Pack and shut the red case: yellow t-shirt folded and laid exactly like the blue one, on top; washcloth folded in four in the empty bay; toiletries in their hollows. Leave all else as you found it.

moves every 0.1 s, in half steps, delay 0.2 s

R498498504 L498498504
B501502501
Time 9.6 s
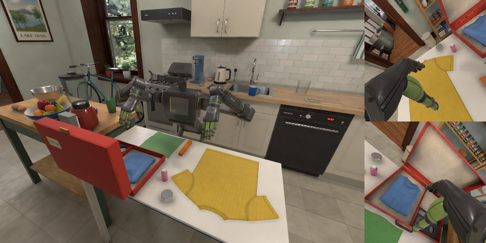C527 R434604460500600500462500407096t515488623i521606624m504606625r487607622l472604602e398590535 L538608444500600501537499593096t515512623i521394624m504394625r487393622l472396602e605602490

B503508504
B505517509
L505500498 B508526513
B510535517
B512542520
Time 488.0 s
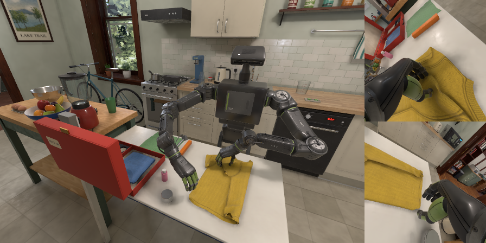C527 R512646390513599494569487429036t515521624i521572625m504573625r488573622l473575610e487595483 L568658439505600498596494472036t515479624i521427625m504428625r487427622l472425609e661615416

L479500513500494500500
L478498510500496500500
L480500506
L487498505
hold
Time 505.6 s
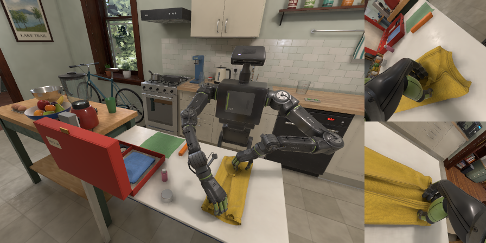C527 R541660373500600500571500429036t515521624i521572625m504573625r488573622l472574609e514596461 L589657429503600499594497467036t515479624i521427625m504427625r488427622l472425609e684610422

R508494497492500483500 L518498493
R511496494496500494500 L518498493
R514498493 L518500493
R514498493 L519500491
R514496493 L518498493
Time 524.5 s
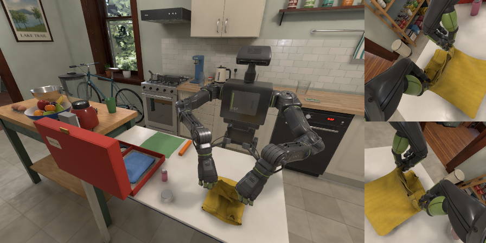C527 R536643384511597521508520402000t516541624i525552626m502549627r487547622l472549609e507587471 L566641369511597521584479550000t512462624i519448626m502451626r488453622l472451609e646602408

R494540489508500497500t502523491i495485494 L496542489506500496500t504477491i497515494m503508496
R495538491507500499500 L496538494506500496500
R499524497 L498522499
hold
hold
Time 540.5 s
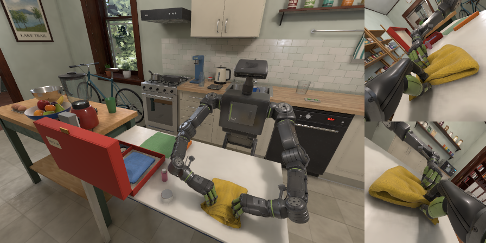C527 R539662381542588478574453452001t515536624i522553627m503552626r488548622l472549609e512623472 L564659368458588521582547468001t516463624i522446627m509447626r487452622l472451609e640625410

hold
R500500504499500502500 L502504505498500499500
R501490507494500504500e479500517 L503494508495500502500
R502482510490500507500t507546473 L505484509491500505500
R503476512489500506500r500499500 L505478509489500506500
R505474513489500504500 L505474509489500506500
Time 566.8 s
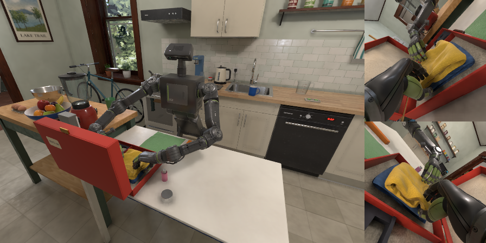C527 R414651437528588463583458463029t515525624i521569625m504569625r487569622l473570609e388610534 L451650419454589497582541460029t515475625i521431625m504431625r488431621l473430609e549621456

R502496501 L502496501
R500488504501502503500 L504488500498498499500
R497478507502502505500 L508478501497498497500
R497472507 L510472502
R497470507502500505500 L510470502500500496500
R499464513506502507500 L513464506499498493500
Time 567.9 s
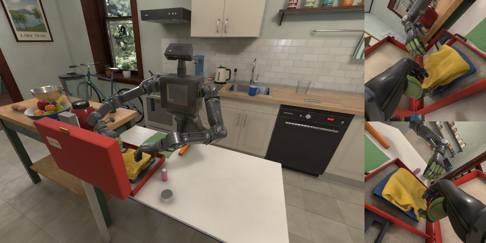C527 R412638441518593469586469458028t515525624i521568625m504569625r487569622l473570609e382601538 L456636421465593493587531462028t515475625i521432625m504431625r488431621l473430609e554615452

R503448519510502511500 L514446513497498486500
R506450522510502511500 L515448515497498486500e499460482
R511452531511502509500 L517452525500498485500e505462485
R517458540513502510500 L521456537501498483500
R520458544515502511500 L521458542501498483500
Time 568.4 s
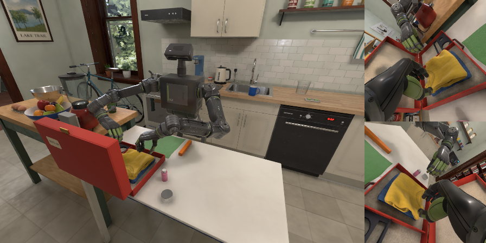C527 R412625447509597477587482454028t515525624i521568625m504569625r487569622l473570609e378591540 L460623425478597491591518464028t515475625i521432625m504431625r488431621l473430609e555606448

R521460542513502510500 L521458542501498483500
R519460541513502510500 L522460540501498483500
R519464541513500510500 L521462537502498486500
R513476525508500506500 L514476523501498492500
hold
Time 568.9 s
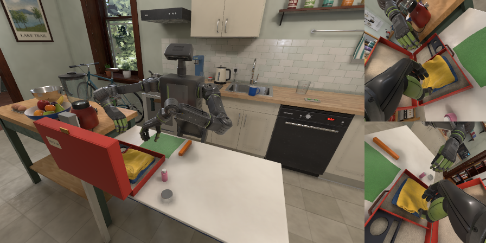C527 R416614458499599489587496450028t515525624i521568625m504569625r487569622l473570609e376583543 L466612435494599492594503466028t515475625i521432625m504431625r488431621l473430609e556597445

R502498501 L501498503
hold
hold
hold
hold
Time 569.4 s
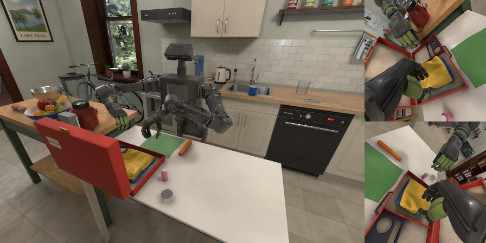C527 R417613460497600492587499450028t515525624i521568625m504569625r487569622l473570609e376581543 L467611437496600492594501466028t515475625i521432625m504431625r488431621l473430609e556595444

hold
L501498503
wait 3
R505504498500514500500t500489500i500511500m500511500r500511500l500511500 L509498500500490500500t500508500i500492500m500492500r500492500l500492500
R507510494501528498500 L514500497502478501500
R508514492501532498500 L517500496502474501500
R508514492501532498500t500497500e498494504 L516500498502474501500
R506514492501532498500l500501500 L516502498503472499500e521498503
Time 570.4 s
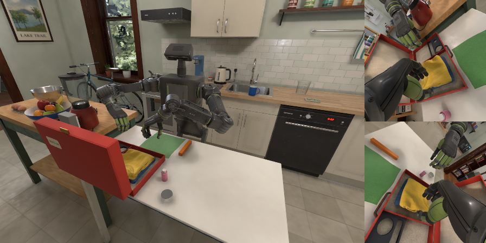C527 R417614460497600493581498442044t515517624i521577625m504577625r487577622l473579610e376582544 L468611437497600492597501474040t515480625i521426625m504425625r488425622l472423609e558596444

R506512492501532498500 L515502496503472499500
R508512492501532498500 L514498497502474501500
R508518492501532498500 L516504498502474501500
R506514492501534498500 L516500498502474501500
R506514492501534498500 L514500497502474501500
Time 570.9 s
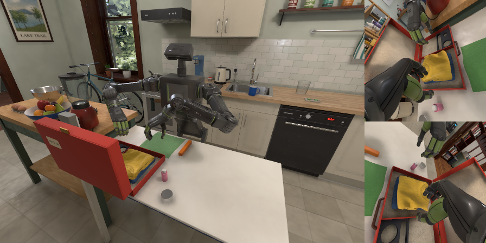C527 R419618457496600495560498420050t515514624i521579625m504579625r487580622l473582609e375580546 L472612436499600494600501499044t515483625i521424625m504423625r488423622l473422609e564595445

R508514492501532498500 L514500497502474501500
R508514492502532496500 L516502498502474501500
R506514492501532498500 L516502498502472501500
R506514492501532498500 L514502497502472501500
R508514492501532498500 L514500497503474499500
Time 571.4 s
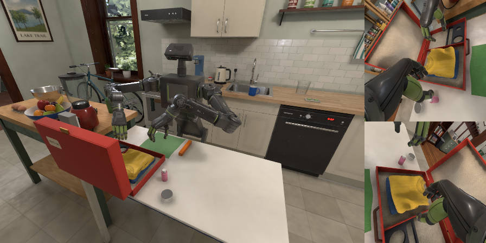C527 R420623454497600497532498405050t515514624i521579625m504579625r487580622l473582609e376581544 L476612435499600495597502524044t515483625i521424625m504423625r488423622l473422609e568596446

R506514492501534498500 L514500497503474499500
R506514492501534498500 L514500497502474501500
R506514492501532498500 L516502498502474501500
R508514492501532498500 L516500498502474501500
R506514492501532498500 L514500497502474501500
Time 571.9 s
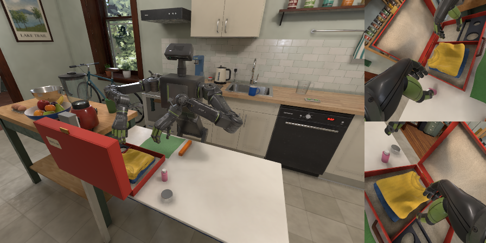C527 R421627452498600498502498400050t515514624i521579625m504579625r487580622l473582609e377584540 L479613434500600497588501548044t515483625i521424625m504423625r488423622l473422609e570596447

R506514492501532498500 L514500497502474501500
R505516493501532498500 L514502497503472499500
R505516493501532498500 L514502497503472499500
R505516493501530498500 L513500499502476501500
R504524495501520498500 L509498500500486500500
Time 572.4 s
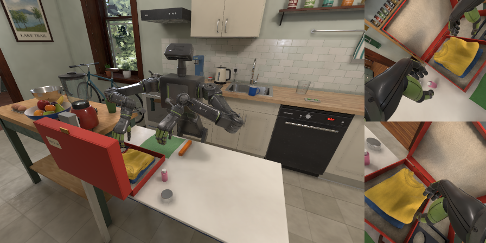C527 R423631449499600499472499404050t515514624i521579625m504579625r487580622l473582609e381587533 L483614433500600499573500569044t515483625i521424625m504423625r488423622l473422609e571597447

R503536499
R499542502e501514503
R501538503 L499498502500500500500
R501522503
L501498503
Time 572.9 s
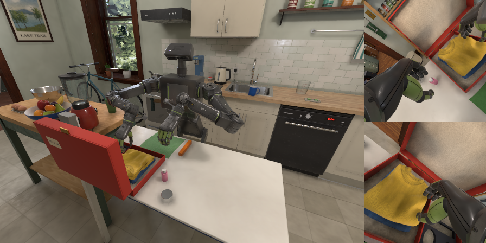C527 R423640448500600500458500409050t515514624i521579625m504579625r487580622l473582609e383591529 L485614433500600500564500577044t515483625i521424625m504423625r488423622l473422609e571597447

hold
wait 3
R499498502
R497498501
hold
L499498502
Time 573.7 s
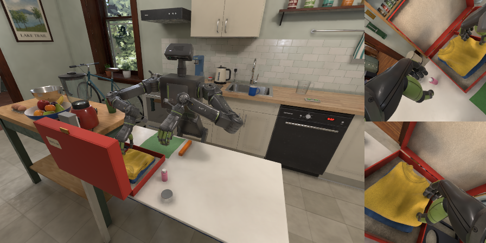C527 R423643448500600500458500409050t515514624i521579625m504579625r487580622l473582609e383592530 L485614433500600500564500577044t515483625i521424625m504423625r488423622l473422609e571597447

hold
hold
R501506503
R498512504
R498516504
R498518504
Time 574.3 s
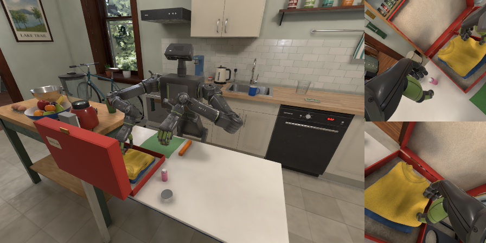C527 R423644448500600500458500409050t515514624i521579625m504579625r487580622l473582609e383592530 L485614433500600500564500577044t515483625i521424625m504423625r488423622l473422609e571597447

R499518502
R499516502
R498512504
R498510505
R498508505
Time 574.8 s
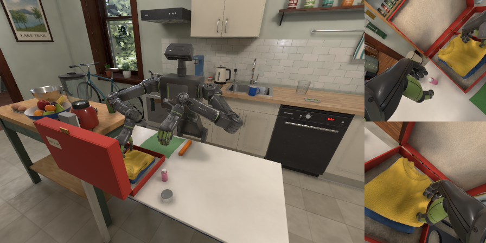C527 R422648448500600500458500409050t515514624i521579625m504580625r487580622l473582609e383595531 L485614433500600500564500577044t515483625i521424625m504423625r488423622l473422609e571597447

R498508504
R498506504
R498506505
hold
hold
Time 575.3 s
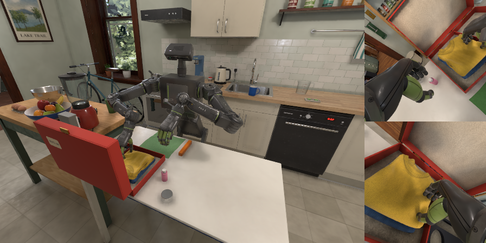C527 R422651449500600500458500409050t515514624i521579625m504580625r487580622l473582609e383596532 L485614433500600500564500577044t515483625i521424625m504423625r488423622l473422609e571597447

R501500503
hold
Ri500500501
hold
hold
R501500503m500499500
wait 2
Ri500499499
hold
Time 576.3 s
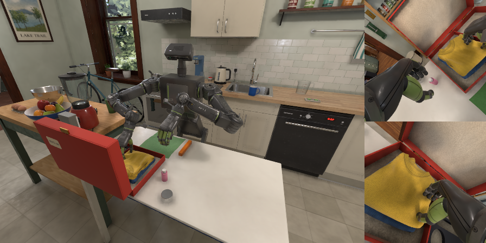C527 R422652450500600500458500409049t515515624i521579625m504579625r487580622l473582609e383597532 L485614433500600500564500577044t515483625i521424625m504423625r488423622l473422609e571597447

Rt499493500i500506499m500507500r500506500l501503500
R498498504t499491500i500508500m500508500
Rt500491500i500508500m500508500l500503500
R500498504i500505500l499503500
R500498504m500501500l499503500
Rt500500499i500501500r500497500l500498500
Rt500510500i500495500m500497500r500496500l500496500
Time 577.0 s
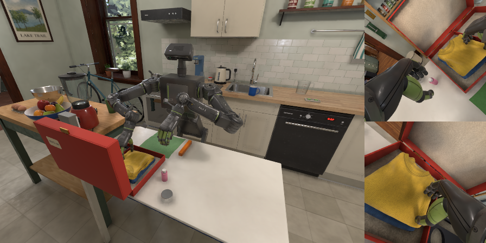C527 R422652450500600500458500409067t515505624i521587625m504588625r487586622l473587609e383597532 L485614433500600500564500577044t515483625i521424625m504423625r488423622l473422609e571597447

Rt501519499i500490500m500495500
Rt501522498i500487499m500493499r500497500l500498500
Rt501513499i500491500m500494500r500495500l500495500
Ri500494500m500493500r500492500l500492500
Rt499500500i500496500m500494500r500491500l500492500
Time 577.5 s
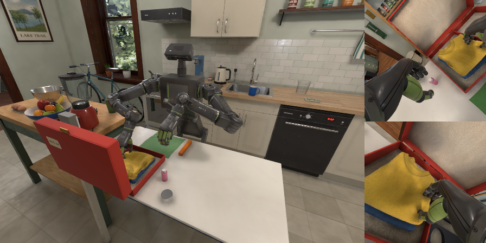C527 R421652450500600500458500409044t516522624i521578625m504583625r487581622l472583609e383597533 L485614433500600500564500577044t515483625i521424625m504423625r488423622l473422609e571597447

Rt499498500r500493500l500494500
Ri500498500m500497500r500495500l500495500
Rt500498500
Rt500498501i500500501r500498500
Rl500499500
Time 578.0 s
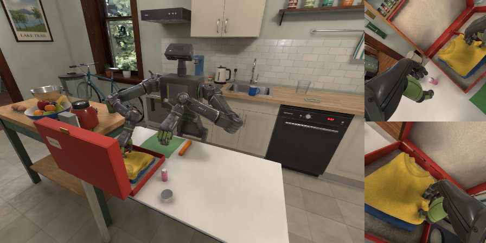C527 R421652450500600500458500409034t515524623i521571625m504575625r487570622l472572609e383597533 L485614433500600500564500577044t515483625i521424625m504423625r488423622l473422609e571597447

Rm500499500r500499500l500499500
Ri500499500m500498500r500498500l500498500
hold
hold
Rm500499500r500499500l500499500
Ri500499500
hold
hold
Rt500501500m500499500
hold
Rl500499500
Ri500499500r500499500
Rm500499500
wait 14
R501502503
hold
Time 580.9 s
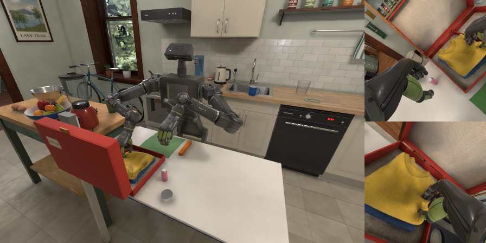C527 R421652450500600500458500409032t516523624i521570626m504572625r487565622l472568610e383597533 L485614433500600500564500577044t515483625i521424625m504423625r488423622l473422609e571597447

R501504503
R501504503
R501504503
R501504503
R501504503
